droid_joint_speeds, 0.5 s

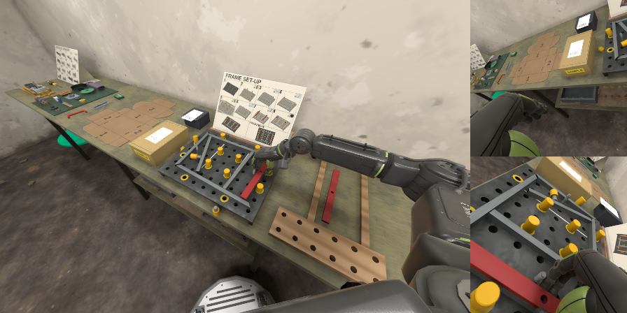R joints 68 58 -78 103 80 -48 -3, 494 -195 887, -1 2 -100, 68 73 1, 20, tips 16 31 123, 23 66 125, 6 66 124, -10 40 64, -22 39 58. L joints 74 107 -35 120 104 -86 20, 303 431 1178, 0 0 -100, -100 0 0, 96, tips 15 12 123, 21 -106 124, 4 -106 125, -13 -107 122, -28 -104 102. Torso joints 419. Base. Head -10 45. Camera 101 -13 1391, 70 -12 -71, -18 -98 0

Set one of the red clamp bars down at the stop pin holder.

[0.02, 0.00, 0.01, 0.01, 0.01, -0.03, 0.01, 0.96, 0.001, 0.009, -0.003, -0.001, -0.008, -0.002, 0.000, -0.009, -0.002, 0.001, 0.001, -0.009, -0.001, 0.002, -0.006, 0.00, 0.00, 0.00, 0.00, 0.00, 0.00, 0.00, 0.00, 0.000, 0.000, 0.000, 0.000, 0.000, 0.000, 0.000, 0.000, 0.000, 0.000, 0.000, 0.000, 0.000, 0.000, 0.000, 0.000, 0.000, 0.000, 0.000, 0.00, 0.00]
